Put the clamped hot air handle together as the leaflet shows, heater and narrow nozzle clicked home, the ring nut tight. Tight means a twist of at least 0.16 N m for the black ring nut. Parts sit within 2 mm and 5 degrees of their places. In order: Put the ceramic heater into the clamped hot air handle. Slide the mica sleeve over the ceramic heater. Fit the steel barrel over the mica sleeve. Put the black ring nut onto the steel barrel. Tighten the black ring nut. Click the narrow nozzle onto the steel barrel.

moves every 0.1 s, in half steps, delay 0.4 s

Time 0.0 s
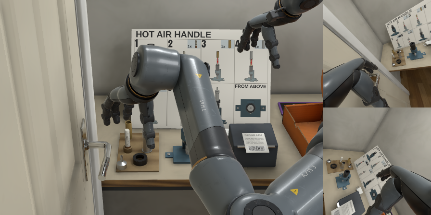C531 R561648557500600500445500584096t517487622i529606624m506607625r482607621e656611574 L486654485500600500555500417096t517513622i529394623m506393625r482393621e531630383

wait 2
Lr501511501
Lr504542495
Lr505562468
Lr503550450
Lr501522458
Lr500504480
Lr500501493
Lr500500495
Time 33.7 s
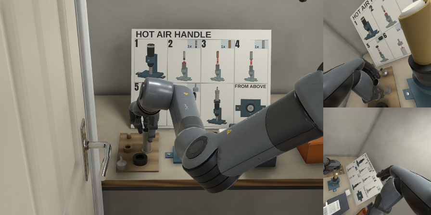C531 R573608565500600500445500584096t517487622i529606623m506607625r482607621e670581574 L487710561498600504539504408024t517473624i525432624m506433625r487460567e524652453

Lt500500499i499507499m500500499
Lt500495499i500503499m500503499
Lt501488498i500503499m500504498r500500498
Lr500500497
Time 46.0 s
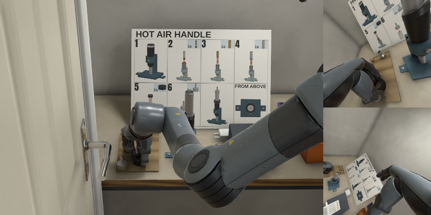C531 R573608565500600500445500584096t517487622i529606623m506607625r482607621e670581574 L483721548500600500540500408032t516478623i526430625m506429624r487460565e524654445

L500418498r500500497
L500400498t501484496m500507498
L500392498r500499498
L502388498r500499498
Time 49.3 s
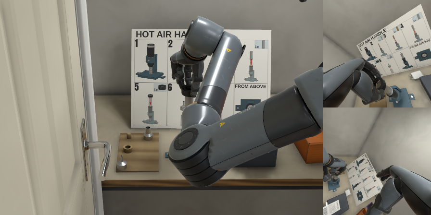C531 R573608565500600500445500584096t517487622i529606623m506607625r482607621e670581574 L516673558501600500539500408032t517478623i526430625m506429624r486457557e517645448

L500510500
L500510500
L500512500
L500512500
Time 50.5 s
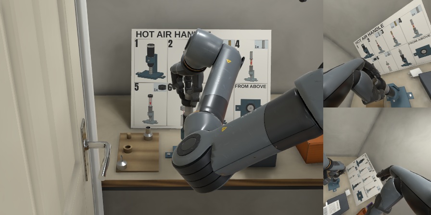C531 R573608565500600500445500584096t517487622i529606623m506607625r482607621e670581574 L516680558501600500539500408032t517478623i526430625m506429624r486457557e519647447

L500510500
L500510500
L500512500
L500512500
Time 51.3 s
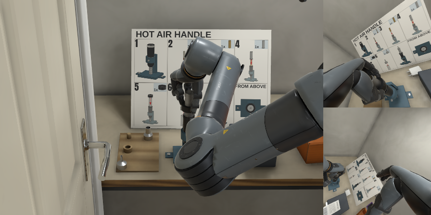C531 R573608565500600500445500584096t517487622i529606623m506607625r482607621e670581574 L516685558501600500539500408032t517478623i526430625m506429624r486457557e520649447

L500512500
L500512500
L500510500
L500510500
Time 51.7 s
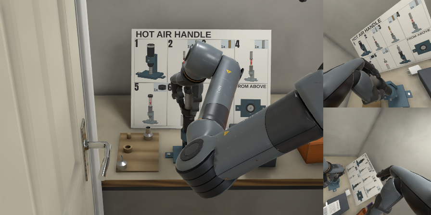C531 R573608565500600500445500584096t517487622i529606623m506607625r482607621e670581574 L516688558501600500539500408032t517478623i526430625m506429624r486457557e521649446

L500498500t501483497i499508498m500505499
L500498500
hold
hold
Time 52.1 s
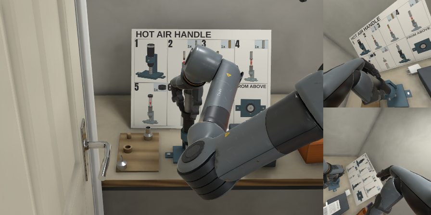C531 R574608565500600500445500584096t517487622i529606623m506607625r482607621e670581574 L516689558501600501539500408032t517479623i526431625m506430624r486457557e521650446

hold
hold
L500500500500520500500t501482496i499510498m500507498
L500500500500542500500t502481496
L500502500500566500500
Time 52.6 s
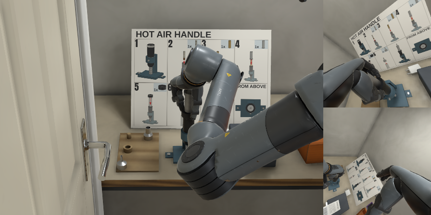C531 R574608565500600500445500584096t517487622i529606623m506607625r482607621e670581574 L516689558501600500539500408032t516478624i526430625m506429624r486457557e521650446

L498502498500584500500
L498504498500592500500
L498504500498592500500
L496504499498592500500
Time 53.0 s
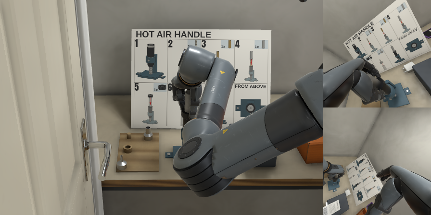C531 R573608565500600500445500584096t517487622i529606623m506607625r482607621e670581574 L516689558501600500511499401032t516478624i526430625m506430624r486457557e517645445

L496504499500594498500
L496504499500594498500
L496504501500594500500
L496504501500594500500
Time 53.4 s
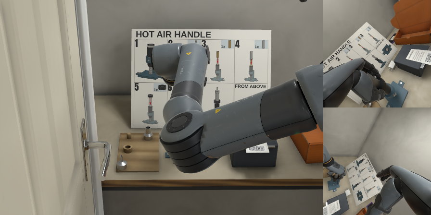C531 R574608565500600500445500584096t517487622i529606623m506607625r482607621e670581574 L516689558500600499446499416032t517478624i526430625m506429624r486457557e513636453

L496504501498594502500
L495504503498594502500
L495504503498592502500t500482496i499512497m500508498
L496504501498576502500
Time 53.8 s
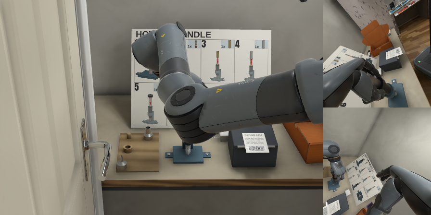C531 R574608565500600500445500584096t517487622i529606623m506607625r482607621e670581574 L516689558501600500405501470032t517477624i526429625m506429624r486457557e517632471

L496502501498554502500
L496502501500528502500
hold
L498502502500502502500t500484496i499513497m500510497
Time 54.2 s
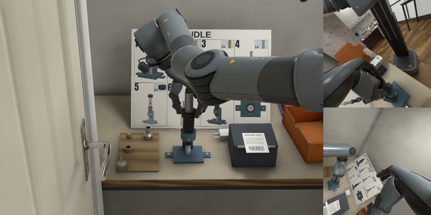C531 R574608565500600500445500584096t517487622i529606623m506607625r482607621e670581574 L516689558500600499406501534031t517477624i526428625m506428625r486457557e528624492

L498504502
hold
L500500502500500500500
hold
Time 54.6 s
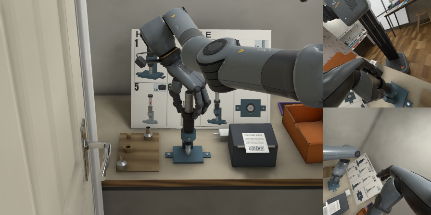C531 R574608565500600500445500584096t517487622i529606623m506607625r482607621e670581574 L516689558500600500411500545031t516476624i526428625m506428625r486457557e531623496

hold
hold
L498502502500496502500t501486497i499511498m500508498
L498504502500492502500t500494499i500505499m500504499
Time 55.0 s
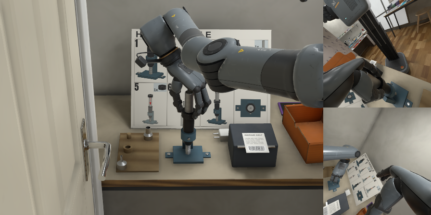C531 R574608565500600500445500584096t517487622i529606623m506607625r482607621e670581574 L516689558500600500411501545032t516476624i526428625m506428625r486457557e531623496

L498504502500482502500t500501500i500499500m500499500
L498504502500470502500t500501500i500499500
L498504500500452500500t500502500i500499500m500499500
L500502500500434500500t500502500i500499500m500498500
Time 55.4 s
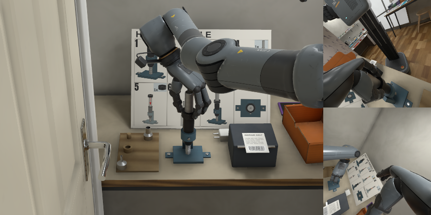C531 R574608565500600500445500584096t517487622i529606623m506607625r482607621e670581574 L516689558500600499410500543032t516477624i526428625m506428625r486457557e531623495

L500500498500416498500t500505500i500497500m500496500
L501500496500404498500t501506500i500496500m500496500r500502504e451536394
L503500496500398498500t501504500m500498500r500501505
L504500499502398498500i500499500r500501505
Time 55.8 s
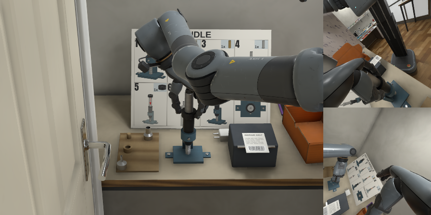C531 R574608565500600500445500584096t517487622i529606623m506607625r482607621e670581574 L516690558499600499401499510037t516479624i526425625m506425625r486457557e523628485

L504500499502398498500r500501505
L504500499502398498500r500501505
L504500501502398500500i500501499r500501504
L504500501502400500500
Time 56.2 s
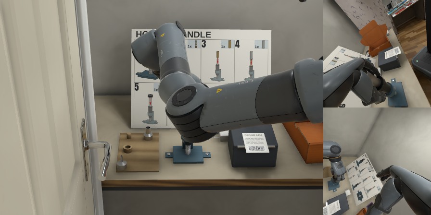C531 R573608565500600500445500584096t517487622i529606623m506607625r482607621e670581574 L515690558500600499419499441045t517484624i526421625m506422625r487458561e515636462

L504498503502400498500
L502498502502400498500
L502498502502396500500
L501498504500396502500
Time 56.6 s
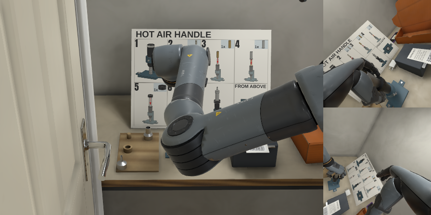C531 R573608565500600500445500584096t517487622i529606623m506607625r482607621e670581574 L516690558500600499482499402045t517484624i526423624m506422625r487460566e514640446

L501498504500396502500
L499500504500398502500
L500500502500398500500
L500498502500398500500e554516585
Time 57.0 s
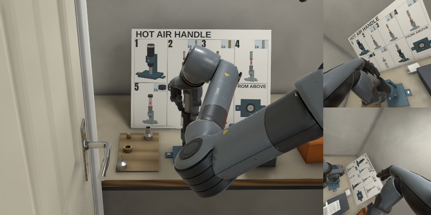C531 R573608565500600500445500584096t517487622i529606623m506607625r482607621e670581574 L516690558501600500554499416045t517484624i526423624m506422625r487460567e523651448

L500498500498416502500
L502498500498438502500
L502500500498464502500
hold
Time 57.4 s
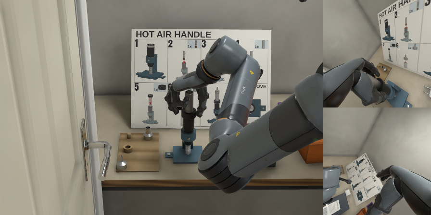C531 R573608565500600500445500584096t517487622i529606623m506607625r482607621e670581574 L516690559502600501597499476045t517484624i526423624m506422625r487460567e534658464

hold
hold
Lt500498500i500502500m500503499
Lt500495500i500504500m500506499
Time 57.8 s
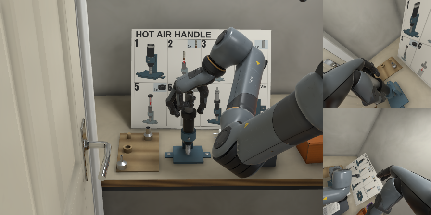C531 R574608565500600500445500584096t517487622i529606623m506607625r482607621e670581574 L516690559501600500600499506045t517484624i526423624m506422625r487460567e539658472

hold
Lt500495500i500504500m500505500
Lt500501500i500504500m500504500
Li500504500m500499500
